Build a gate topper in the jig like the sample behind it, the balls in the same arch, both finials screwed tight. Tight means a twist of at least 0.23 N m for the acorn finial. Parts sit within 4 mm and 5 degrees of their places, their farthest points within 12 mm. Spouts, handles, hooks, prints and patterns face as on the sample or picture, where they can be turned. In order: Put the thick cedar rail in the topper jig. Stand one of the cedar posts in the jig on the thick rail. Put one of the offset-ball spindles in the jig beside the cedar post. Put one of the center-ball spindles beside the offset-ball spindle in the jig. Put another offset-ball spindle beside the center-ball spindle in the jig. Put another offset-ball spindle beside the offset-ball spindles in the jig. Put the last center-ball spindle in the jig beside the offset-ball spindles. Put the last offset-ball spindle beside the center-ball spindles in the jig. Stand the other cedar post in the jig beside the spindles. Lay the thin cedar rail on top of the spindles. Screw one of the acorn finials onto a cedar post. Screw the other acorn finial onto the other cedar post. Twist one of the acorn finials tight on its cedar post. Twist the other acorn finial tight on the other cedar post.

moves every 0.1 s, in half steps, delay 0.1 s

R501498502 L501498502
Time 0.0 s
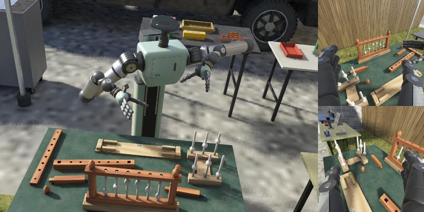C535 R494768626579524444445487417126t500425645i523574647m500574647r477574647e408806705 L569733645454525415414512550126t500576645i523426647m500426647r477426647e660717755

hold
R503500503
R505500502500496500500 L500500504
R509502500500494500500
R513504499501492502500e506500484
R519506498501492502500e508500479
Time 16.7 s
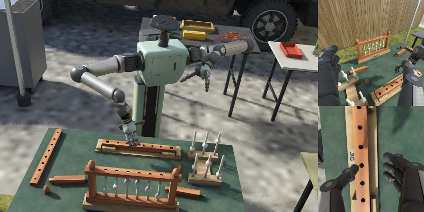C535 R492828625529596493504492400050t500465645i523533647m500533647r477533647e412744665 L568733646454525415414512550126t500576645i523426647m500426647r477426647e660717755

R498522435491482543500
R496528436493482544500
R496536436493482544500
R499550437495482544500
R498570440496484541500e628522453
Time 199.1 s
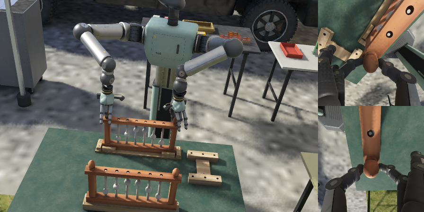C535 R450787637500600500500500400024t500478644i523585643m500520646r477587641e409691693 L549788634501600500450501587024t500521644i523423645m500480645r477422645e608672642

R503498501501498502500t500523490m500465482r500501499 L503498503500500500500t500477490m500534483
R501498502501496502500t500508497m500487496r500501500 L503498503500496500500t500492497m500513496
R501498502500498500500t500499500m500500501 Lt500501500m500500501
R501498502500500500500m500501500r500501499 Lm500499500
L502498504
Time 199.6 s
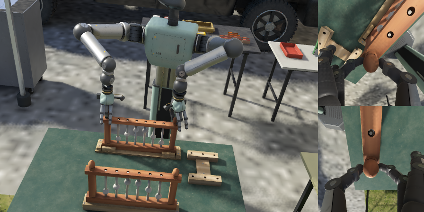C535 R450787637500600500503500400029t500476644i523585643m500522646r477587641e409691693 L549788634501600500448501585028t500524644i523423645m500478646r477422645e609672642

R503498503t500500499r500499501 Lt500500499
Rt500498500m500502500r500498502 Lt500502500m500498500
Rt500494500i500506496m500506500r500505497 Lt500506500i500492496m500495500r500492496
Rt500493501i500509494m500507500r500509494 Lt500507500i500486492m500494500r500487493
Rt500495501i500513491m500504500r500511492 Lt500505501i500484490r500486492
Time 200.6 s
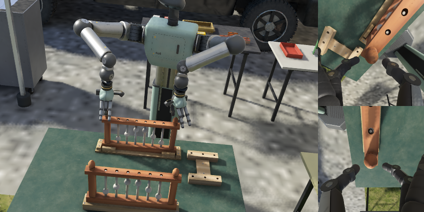C535 R447776637500600500503500400048t500466645i523601631m500532646r477600631e410682696 L551777633501600500449501586048t500533645i523401632m500467647r477399631e614666646

R424440505r500502498e489462540 L581440501i500497497
R418460503e485482535 L585460500r500499499e590508535
R438476503e489494520 L565476500i500496497
R461486500r500501499 L541488499i500496496
R485494500
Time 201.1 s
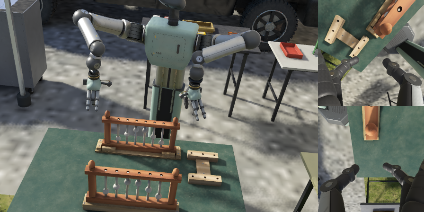C535 R431766637500600500503500400049t500466645i523602629m500532646r477602630e406676705 L568767633501600500448500585049t500534645i523398630m500467647r477398629e633665655

Li500499499
R500498504 L499498503500500500500
L502498504
hold
hold
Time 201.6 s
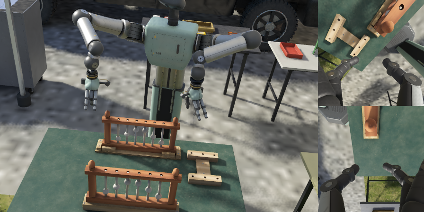C535 R430766638500600500503500400049t500466645i523602629m500532646r477603629e406676705 L569767633501600500448500585049t500534645i523397629m500467647r477398629e633665656

hold
L502500499
hold
hold
hold
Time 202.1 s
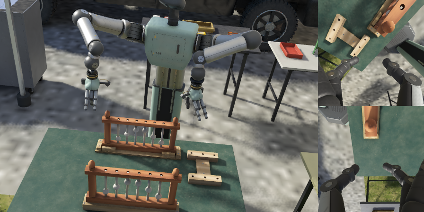C535 R430766638500600500503500400049t500466645i523602629m500532646r477603629e406676705 L569767633501600500448500585049t500534645i523397629m500467647r477398629e633665655

L502498504
hold
hold
hold
hold
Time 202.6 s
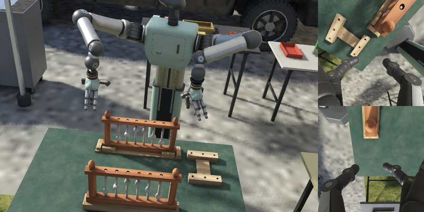C535 R430766638500600500503500400049t500466645i523602629m500532646r477603629e406676705 L569767633501600500448500585049t500534645i523397629m500467647r477398629e633665656

hold
hold
hold
hold
hold
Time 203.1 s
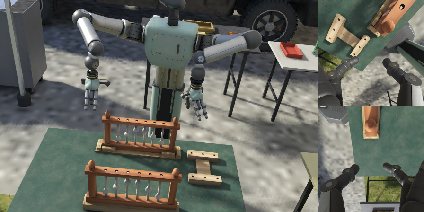C535 R430766638500600500503500400049t500466645i523602629m500532646r477603629e406676705 L569767633501600500448500585049t500534645i523397629m500467647r477398629e633665656

done
